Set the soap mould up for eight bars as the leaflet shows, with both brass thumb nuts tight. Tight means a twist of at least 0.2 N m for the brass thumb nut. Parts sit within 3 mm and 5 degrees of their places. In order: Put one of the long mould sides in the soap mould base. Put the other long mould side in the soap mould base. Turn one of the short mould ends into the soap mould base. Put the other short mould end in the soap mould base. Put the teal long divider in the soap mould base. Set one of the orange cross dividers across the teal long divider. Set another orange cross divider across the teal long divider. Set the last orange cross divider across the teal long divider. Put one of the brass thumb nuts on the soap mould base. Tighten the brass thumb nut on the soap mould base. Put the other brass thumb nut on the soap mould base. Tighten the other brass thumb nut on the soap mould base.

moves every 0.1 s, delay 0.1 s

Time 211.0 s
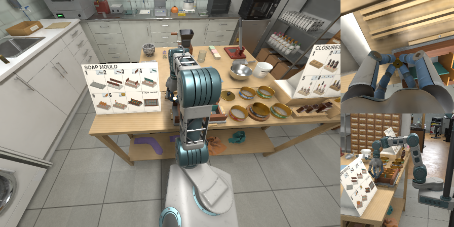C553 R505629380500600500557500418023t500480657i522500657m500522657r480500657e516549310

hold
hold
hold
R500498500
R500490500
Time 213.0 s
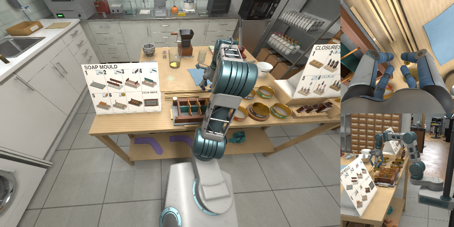C553 R565624401502599511588494546032t500475657i526500657m500526657r474500657e546551324

R542509515492471500500
R537511514493474500500
R523514509495483500500
R509515503
R501510500
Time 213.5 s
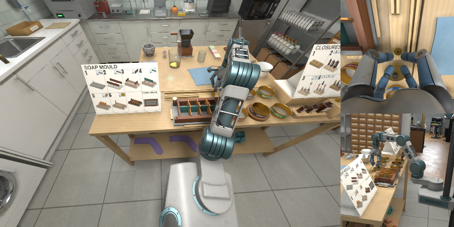C553 R580631406500600500566501575032t500475657i526500657m500526657r474500657e558560338

R500504500501500499500
hold
hold
hold
hold
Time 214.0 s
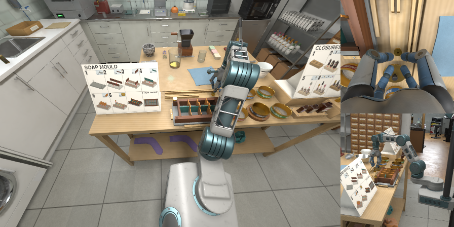C553 R580632406500600500566499576032t500475657i526500657m500526657r474500657e558560337

hold
R496508500
R493517500
R493522500
R496522500
R499520500
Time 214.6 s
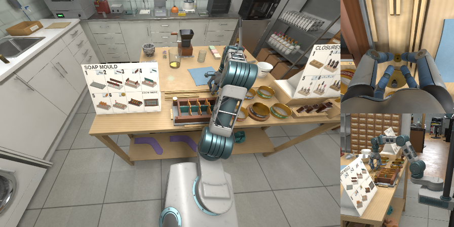C553 R577640406500600500566499575032t500475657i526500657m500526657r474500657e557560338

R500517500
R500510499
hold
Rt500499500
hold
Rt500504500i496500500m500496500r505500500
hold
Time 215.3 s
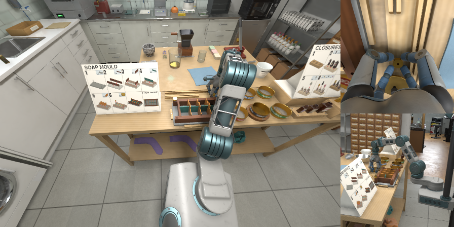C553 R577644406500600500566499575032t500475657i525500657m500525657r475500657e557561339

Ri496500500m500496500
Rt500505500i495500500m500495500r505500500
Ri495500500m500495500r505500500
Rt500501500i499500500m500499500r501500500
Rt500507496i487500494m500487494r512500494
Rt500516491i475500485m500475485r524500485
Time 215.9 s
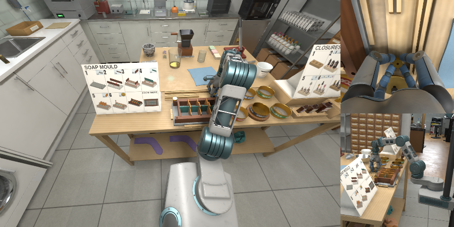C553 R577644406500600501566499575023t500480658i522500658m500522658r480500658e557561339

R500499500t500522487i467500478m500467478r533500478
R500490500t500520488i468500479r531500479
R500478500500499500500
R500468499500497500500
R500465496501494500500
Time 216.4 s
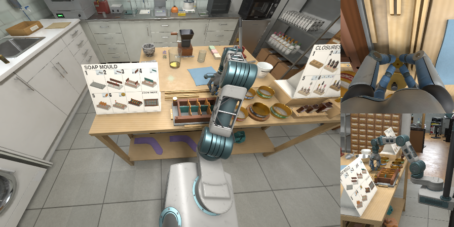C553 R577636406500600501564499577020t500482656i520500657m500520657r482500657e556559337

R500471490503484499500
R500480483504473497500
R500487479504468496500
R500491479504467495500
R501493479504466495500e490487470
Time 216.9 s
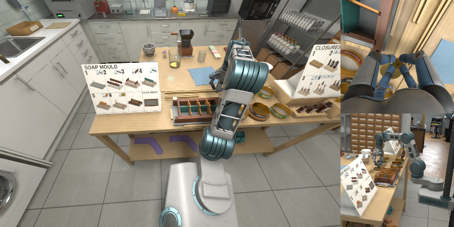C553 R577626398504600509523491597020t500482656i520500657m500520657r482500657e554551324

R501493479504466494500e490489470
R500493479504467493500
R500493479503467492500
R500493479502466491500
R500493479502466491500
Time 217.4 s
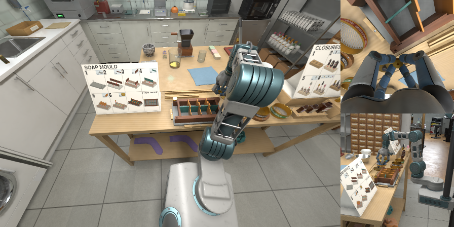C553 R578623387508598520461485591020t500482656i520500657m500520657r482500657e550546307

R500493478500466491500
R501493478499466491500
R501494479497466492500
R501495479496466492500
R501496479495466493500
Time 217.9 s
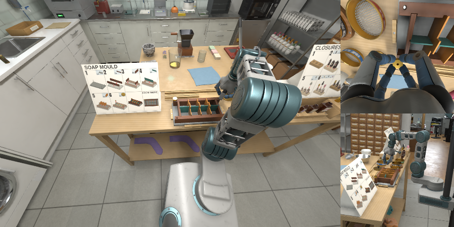C553 R578619376509597524413496550020t500482656i520500657m500520657r482500657e548546293

R500496479493466493500
R500497479492466495500
R501497480492466496500
R501497480492467497500
R501497481492467497500
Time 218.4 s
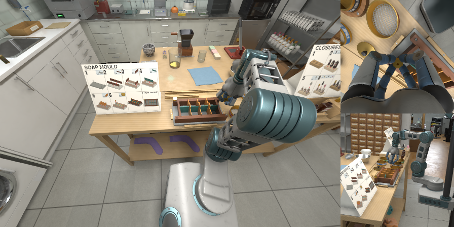C553 R578618365506599516401508489020t500482656i520500657m500520657r482500657e550547286

R501497481492466498500t500518490m500468479
R501497480492466499500
R501498480492466499500
R501498481493467500500
R500499482494470501500
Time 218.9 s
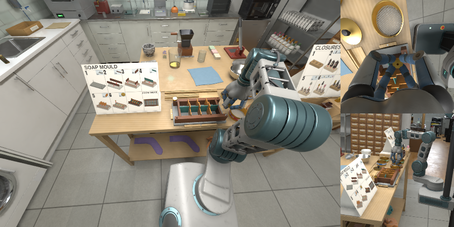C553 R579616354502600505426505432020t500482656i520500657m500520657r482500657e554548282

R501501485495474501500
R500507491497484501500
R500510497
R500508499499499500500
hold
